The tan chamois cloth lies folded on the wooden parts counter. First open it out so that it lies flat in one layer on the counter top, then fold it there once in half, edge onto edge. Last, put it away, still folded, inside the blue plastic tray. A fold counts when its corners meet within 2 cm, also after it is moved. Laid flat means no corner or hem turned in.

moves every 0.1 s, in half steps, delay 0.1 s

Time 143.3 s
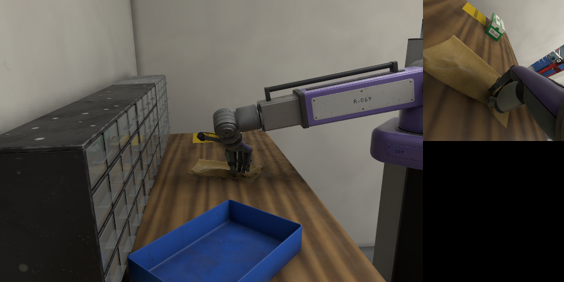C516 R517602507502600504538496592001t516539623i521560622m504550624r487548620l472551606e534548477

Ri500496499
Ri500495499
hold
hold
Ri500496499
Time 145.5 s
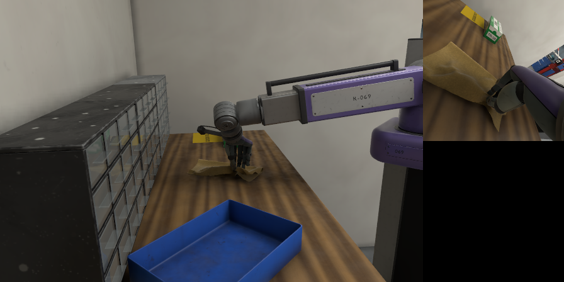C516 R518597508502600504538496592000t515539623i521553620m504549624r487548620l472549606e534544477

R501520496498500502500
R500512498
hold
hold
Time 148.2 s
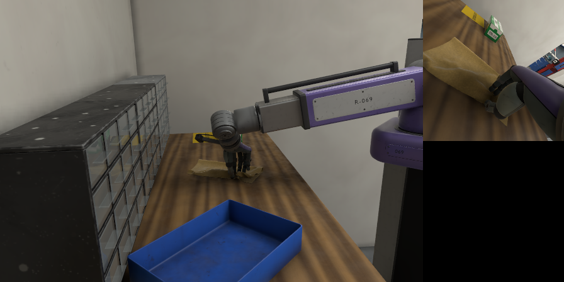C516 R517601505503600507539492592021t515530622i521566623m504566623r487566619l473569608e533549474

R504500509495500503500
R505500507495500503500
hold
R502498502
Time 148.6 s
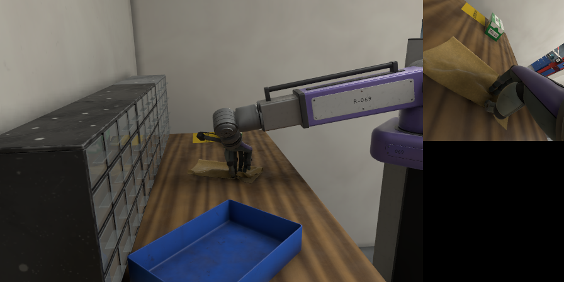C516 R517602507501600504539496592021t515530622i521566623m504566623r487566619l473569608e534548477

hold
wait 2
R500500500498500502500t500503500i500499500m500495499r500497500l500503500
Rt500504500i500497500m500494499r500495500l500502500
R502500502t500504500
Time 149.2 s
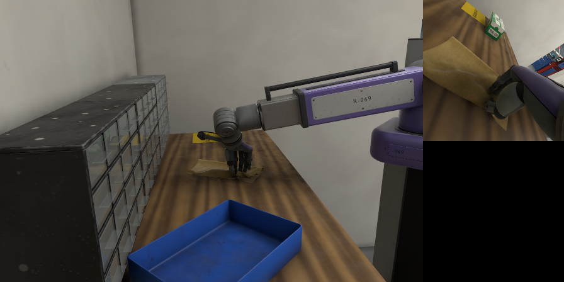C516 R517602507501600503539497592021t515530622i521566623m504566623r487566619l473569608e534548477

R502498502498500500500t500504500i500497500m500496500r500495500
R502498502t500503501i500497500m500496501r500495500
R502498502t499503500i500497499r500495500
R503500503t499503500i500497499m500495500r500495500l500505500
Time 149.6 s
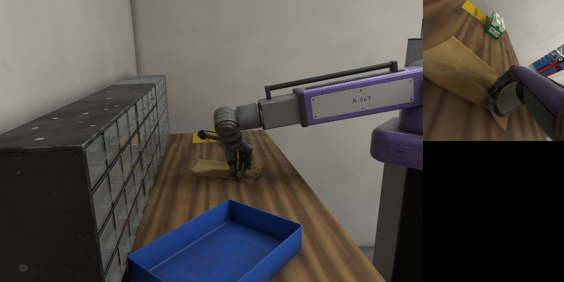C516 R517602508501600501539499592011t516535622i521563623m504559623r487559619l473570608e534548478

R503500505t500505500i500498500m500494500r500495500
Rt500504500i500500501m500494500r500495500
R502498502t500504500m500495500r500495500
R502498502498500502500t500505500i500499500m500495500r500495500
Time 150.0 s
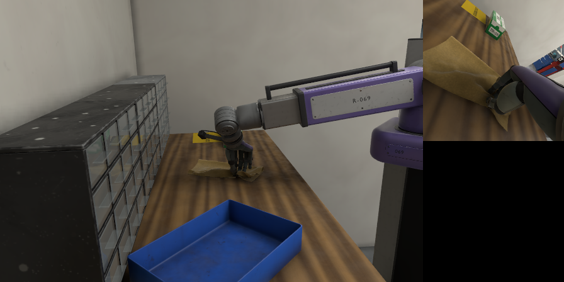C516 R518602509501600501539499592002t515539622i521560622m504552623r487553619l472575608e535548479

Ri500496499r500496500
R502500502t500506499
Rt500507499i500496499
Rt500507499i500499500
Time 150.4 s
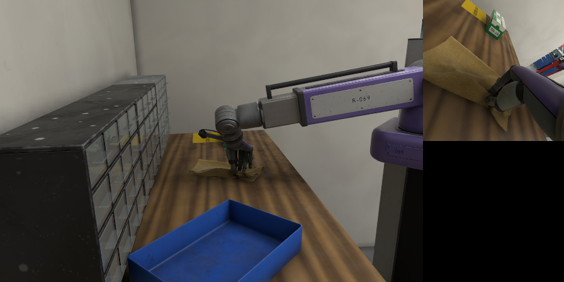C516 R518602509500600500539500592000t515540623i521557622m504551625r487548619l472575608e535547480

Rt500502498i500502500
Rt500502498i501500500
Ri500496499
hold
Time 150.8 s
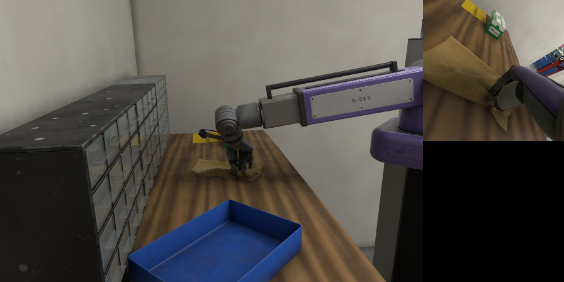C516 R518602509500600500539500592000t515541623i521558622m504551625r487548619l472575608e535547480

Rt499502499
Ri500496499
hold
Ri500496498
Rt500502499i500495498
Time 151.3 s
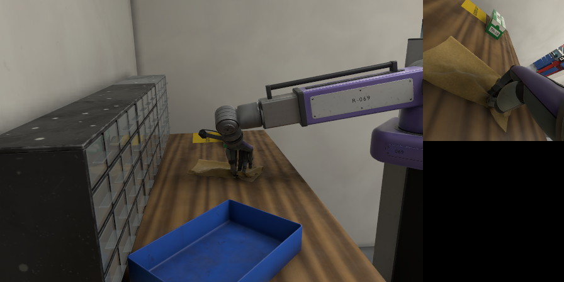C516 R518602509500600500539500592000t515539623i521554621m504550624r487548619l472575608e535547480

Ri500496499
Ri500506502
hold
R500496500i499503501
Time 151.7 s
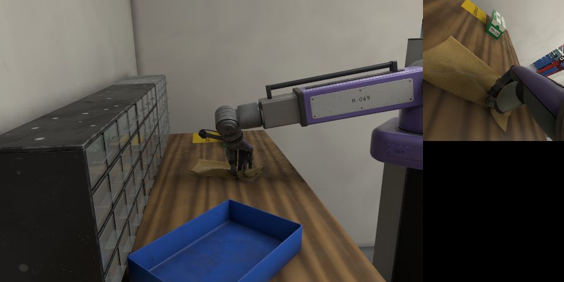C516 R518602509500600500539500592000t515538623i522555621m504549624r487548619l472575608e535547480

R500492500i500496499
R502488500
R502484500i500496499
R502478500i500495499
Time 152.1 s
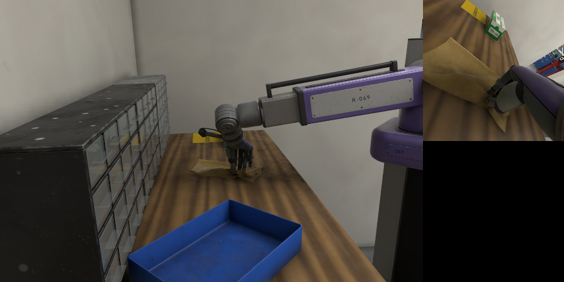C516 R518600509500600500539500592000t515538623i522554621m504549624r487548619l472575608e535546480

R502476502i500495498
R502480502i500498499
R502488500t500508497i499498499m500496498
Rt501511496i499496499
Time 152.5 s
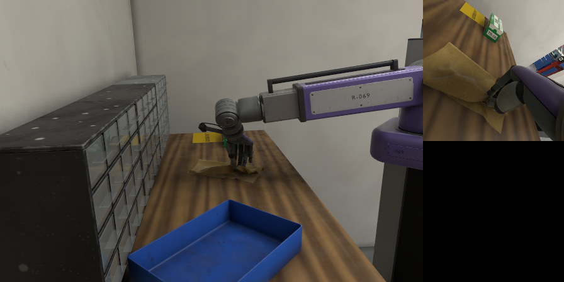C516 R518596510500600500539500592000t515538623i522552620m504549624r487548619l472575608e536543480

hold
Rm501496498
hold
R500496502
R499486506496498501500
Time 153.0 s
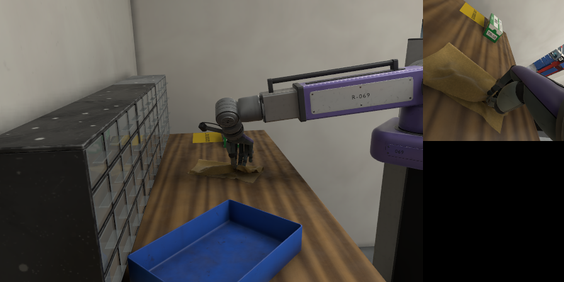C516 R518596509500600500539500592000t515539622i521552620m504549624r487548619l472575608e536543480

R497474512493498503500
R497468514491498504500
R497466514491500504500
R497470512491500504500
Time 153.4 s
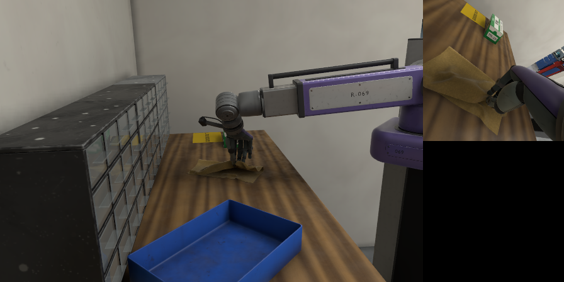C516 R518593511499600497538503592000t515539622i521552620m504549624r487548619l472575608e536539483

R496474509
R498484508
hold
hold
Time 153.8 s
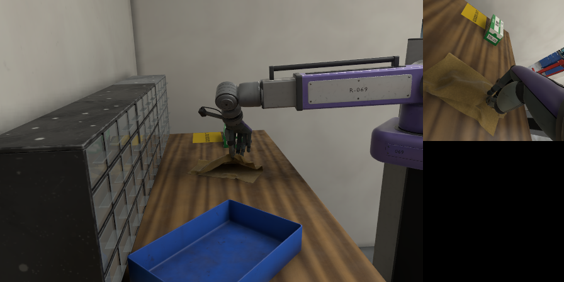C516 R517588513497600492538508592000t515539622i521552620m504549624r487548619l472575608e536534486

R500500498
hold
hold
R499506494490500492500
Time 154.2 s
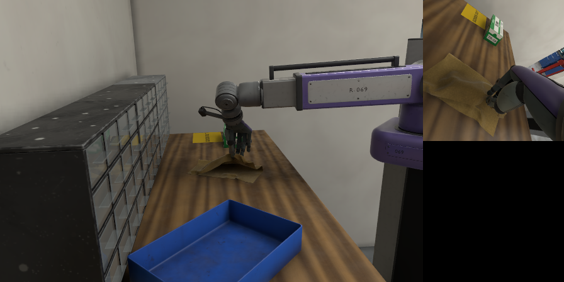C516 R517588513497600493538508592000t515539622i521552620m504549624r487548619l472575608e536534486

R500512490480500481500
R499518485475498474500
R499518485473498474500
R499520485473500474500
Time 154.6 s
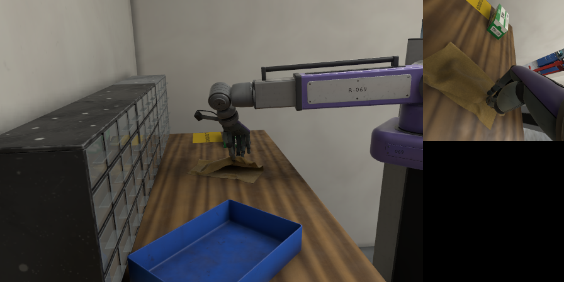C516 R517590510509598481539515591000t515539622i521552620m504549624r487548619l472575608e531535489

R499520485475500476500
R500520484482500482500
R502518484490500490500
R503510488495500495500
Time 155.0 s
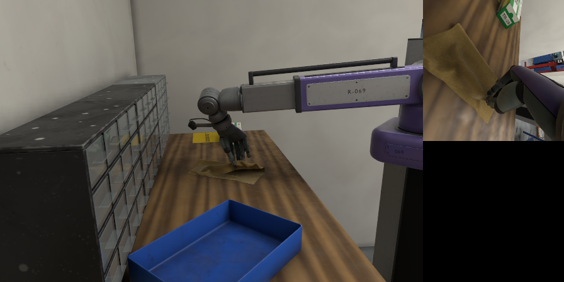C516 R517594507522592466542522588000t515539622i521552620m504549624r487548619l472575608e523538493

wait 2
R500500500
hold
R500504500
R500510498
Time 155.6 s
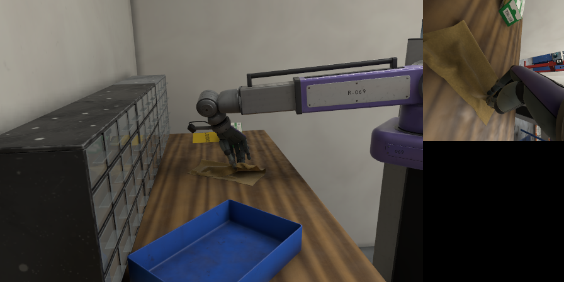C516 R518595506524591465542523588000t515539622i521552620m504549624r487548619l472575608e522540493

R500516498503500503500
R502518498507502504500
R502518498511502507500
R502516500513502507500
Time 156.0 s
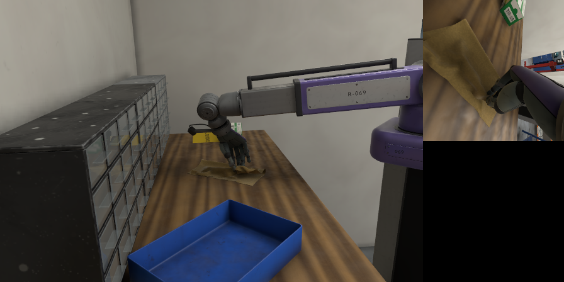C516 R518598506523592467542522588000t515539622i521552620m504549624r487548619l472575608e523542492

R502512500509502506500
hold
hold
hold
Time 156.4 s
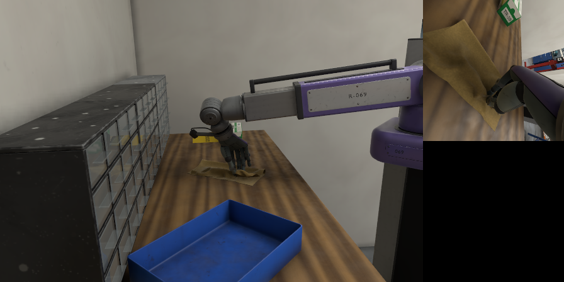C516 R518601506519594472542518589000t515539622i521552620m504549624r487548619l472575608e524544490

hold
R500492498502496500500
R500486498502492502500
R502482498501482504500
R502486498501474504500
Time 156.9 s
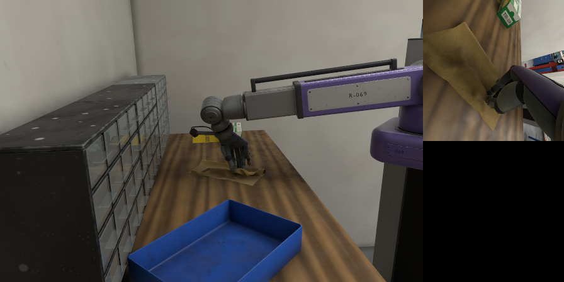C516 R518599506519595473539518590000t515539622i521552620m504549624r487548619l472575608e525543489

R500486498503470507500
R500488500503468507500
R500486500502468509500
R500488502503470507500
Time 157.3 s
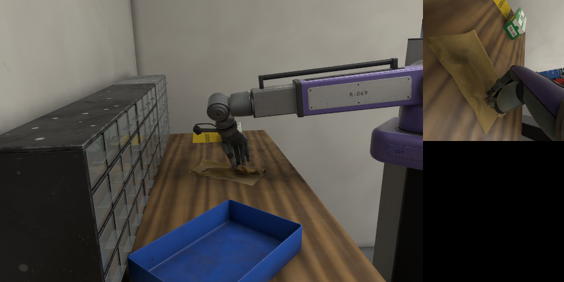C516 R518597506520595478522518596000t515539622i521552620m504549624r487548619l472575608e530541487

R500492500503480505500
hold
hold
hold
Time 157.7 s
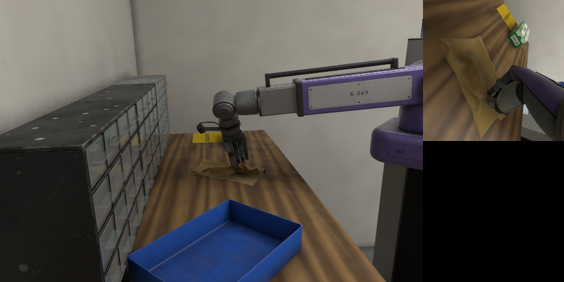C516 R517596507520596482508517598000t515539622i521552620m504549624r487548619l472575608e534539485

hold
R502484509
R504470517
R508454528502500502500
R509450535505500503500
R511450543509500504500
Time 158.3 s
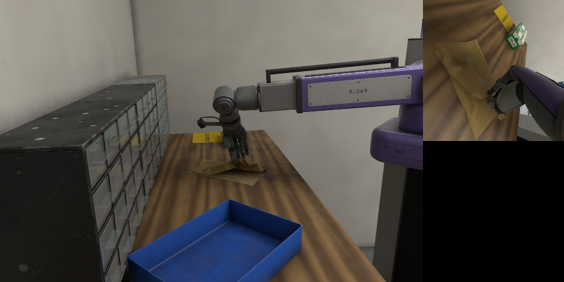C516 R518591510519597482508516598000t515539622i521552620m504549624r487548619l472575608e535535487

R511458552511500505500
R511466560513498505500
R509476561513498505500
R506486565513498505500
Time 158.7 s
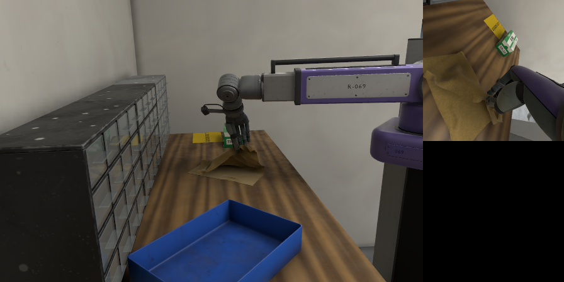C516 R520583518517598488507511599000t515539622i521552620m504549624r487548619l472575608e538530492

R504496566511500507500
R502510566511500507500
R500518564513500505500
R499528561513498505500
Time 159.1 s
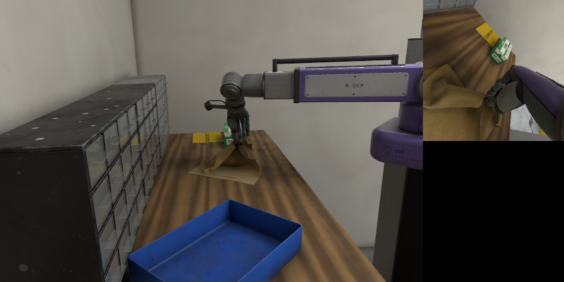C516 R521582533513599496506503600000t515539622i521552620m504549624r487548619l472575608e540530500

R498534557513498505500
R495540552513498507500
R493544550513500507500
R494546546511500505500
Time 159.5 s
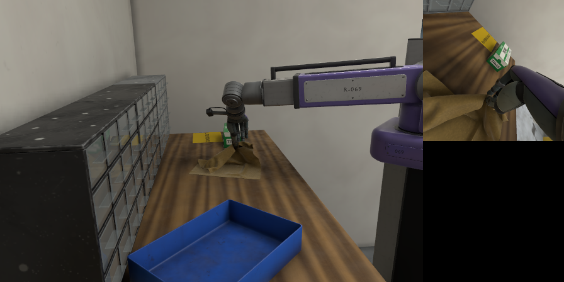C516 R520587543510599503505496600000t515539622i521552620m504549624r487548619l472575608e541537506

R496546538507500504500
R496538528
R498530520
R498516510
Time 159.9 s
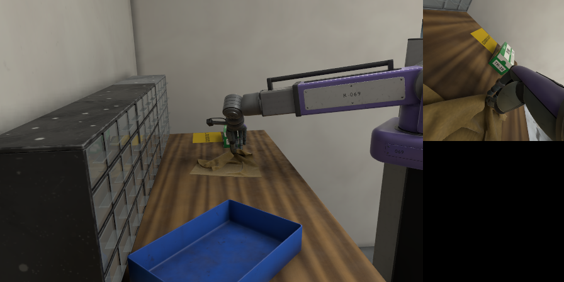C516 R519596552507599509505490599000t515539622i521552620m504549624r487548619l472575608e541546511

R500506502
hold
hold
hold
hold
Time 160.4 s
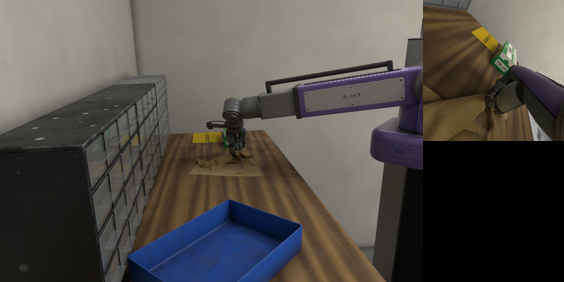C516 R518599554507599509505490599000t515539622i521552620m504549624r487548619l472575608e540548512

R500496498
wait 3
Rt501509497
Rt500504498i500502500m500503499r499506501
Rt500493499i500512502m500514500r499516501l500499500
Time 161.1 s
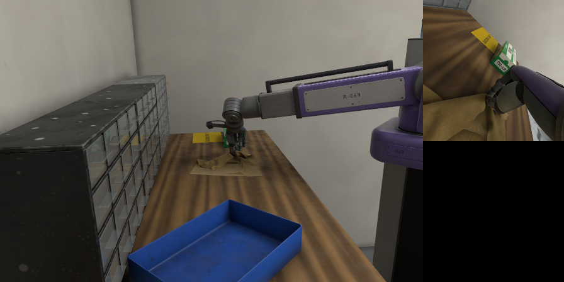C516 R518599554507599509505490599000t515539622i521552620m504549624r487548619l472575608e540547512

Rt500485500i500515503m500519500r500520501
Rt500484500i499513502m500516500r500518499
Ri500512501m500510499r501508499
Ri500507500m500506499r501506499
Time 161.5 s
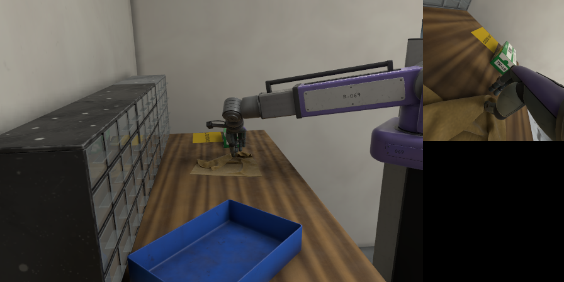C516 R518599554507599509505490599026t515526622i521567623m504567624r487568620l472574608e540547512

hold
Ri500501500
Rm500501500
hold
R500498500
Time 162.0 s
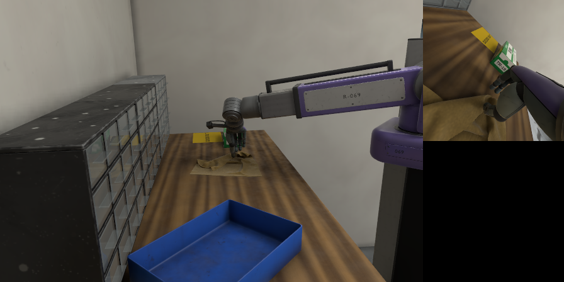C516 R518599554507599509505490599034t515523622i521573623m504572623r488573619l472574608e540547512

R500496502
R500494502
R502490502
R502484502
R502478502
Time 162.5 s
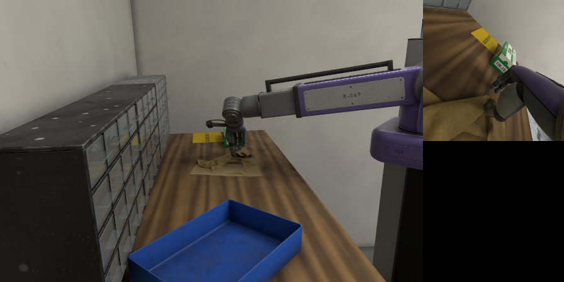C516 R518598554507599509505490599034t515523622i521573623m504572623r488573619l472574608e540547512

R500470502
R500464498
R507464487496500499500
R516470475492498498500
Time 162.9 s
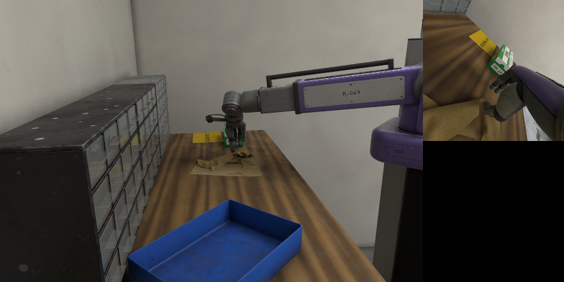C516 R518593555507599509505490599034t515523622i521573623m504572623r488573619l472574608e540542513

R520470467488498499500
R522470466488500499500
R519474469490500500500
R516478475
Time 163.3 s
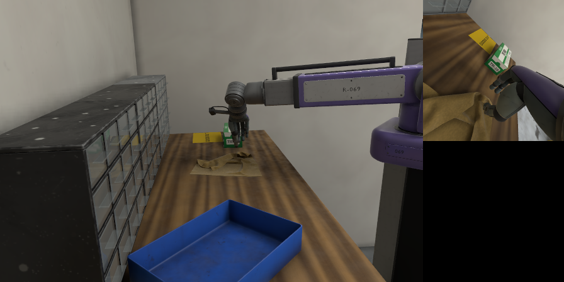C516 R521588550507600504504496600034t515523622i521573623m504572623r488573619l472574608e544536511

R510488484
R504494493
hold
hold
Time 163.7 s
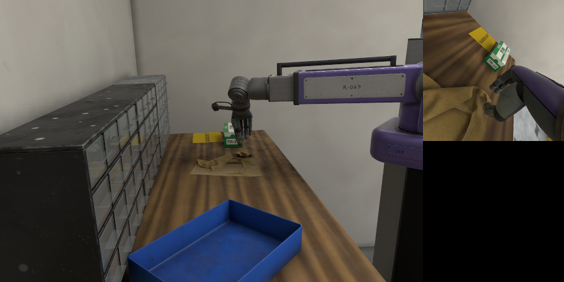C516 R524584546507600501504499600034t515523622i521573623m504572623r488573619l472574608e546533508

R487502487500492502500t500503500i500493499m500496500r500496500l500494500
R473504474500482502500t500504500m500495500r500495500
R465508465499470504500t500504500m500495500r500495500
R463508465501464504500t500504500i500498500r500497500
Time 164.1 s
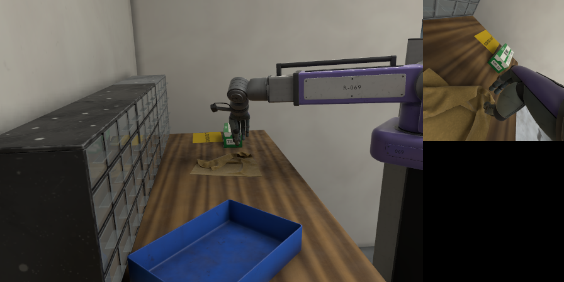C516 R520585543507600501497499600027t515526622i521567623m504568623r488569619l472569608e545533507

R465508465501460504500t500503499i500499500
R465508464501460504500t500499500i500501500
R465510464499460504500t499500500
R463510463501460506500t500504500i500498500m500498500
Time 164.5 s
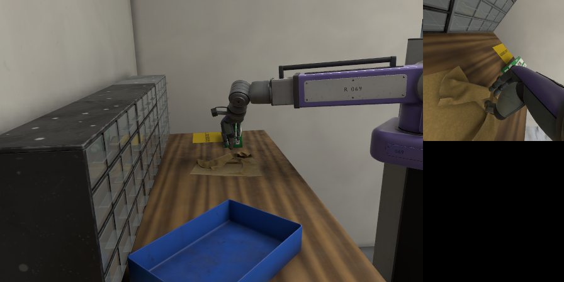C516 R514587537504600503474499597022t516529621i521566623m504566623r488567619l472568608e546535502

R463510465501460506500t500500501i500501500m500499500
R465510465501460506500t500501500
R467512466499460504500i500501500m500501500
R465514465499460504500
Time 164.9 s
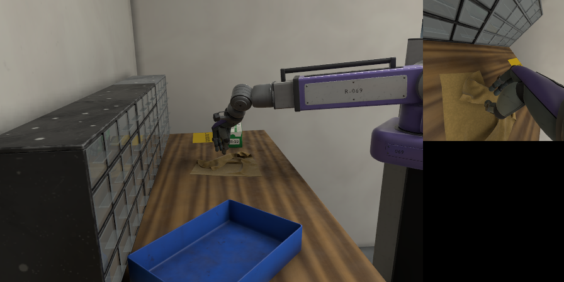C516 R506589529500600504447497585022t515529622i521567623m504565623r488567619l472568608e548537499

R466516468499460504500
R470522471501462506500
R480528479501474504500
R489532487500488502500
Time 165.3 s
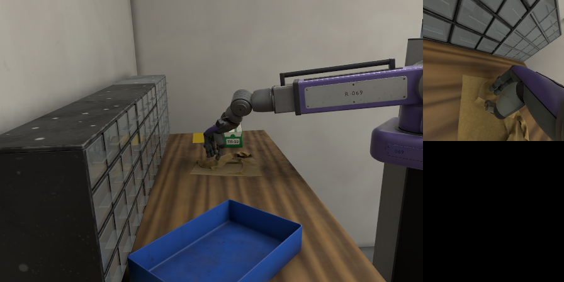C516 R499593524496600504427495568022t515530621i521566623m504566623r488567619l472568608e548540499

R495522495
hold
R502500500
hold
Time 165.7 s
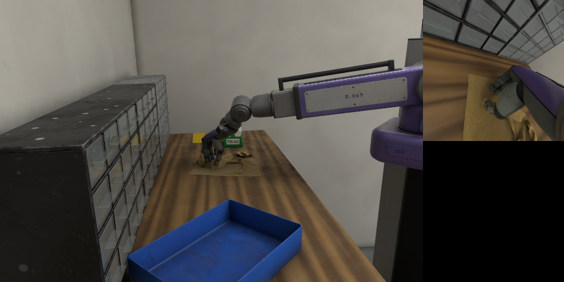C516 R498597523496600503425495566022t515530621i521566623m504566623r488567619l472568608e547544499

hold
hold
R506510499508500508500
R510522500515500516500
R511524498
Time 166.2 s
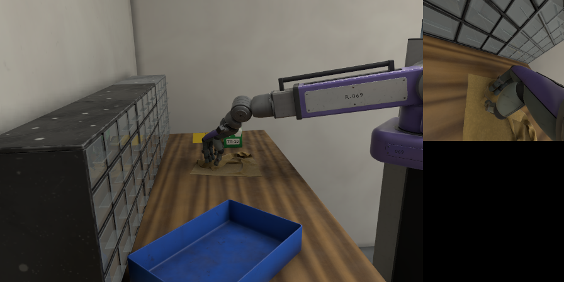C516 R498597523495600505425493566022t515530621i521566623m504566623r488567619l472568608e548545498

R506520499
R498510502498500500500
R495506505497500497500
R492502508495500493500
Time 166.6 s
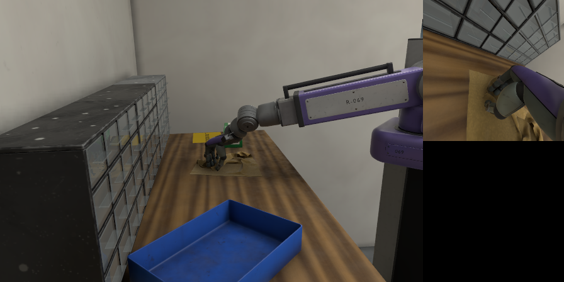C516 R499601523489599510426486565022t515530621i521566623m504566623r488567619l472568608e551550497

R492500508493500492500
R493498505495500495500
hold
hold
